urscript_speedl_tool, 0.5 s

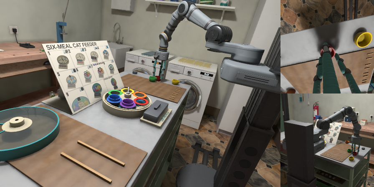R 194 371 1276, 0 100 1, 99 0 11, 56. Base. Camera 409, 5 39 92, 99 -13 0

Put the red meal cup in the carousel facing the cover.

speedl(in_tool([-0.014, -0.005, -0.066, 0.00, 0.00, 0.00]), a=5)
rq_move(151)
set_base([0.000, 0.000, 0.000])
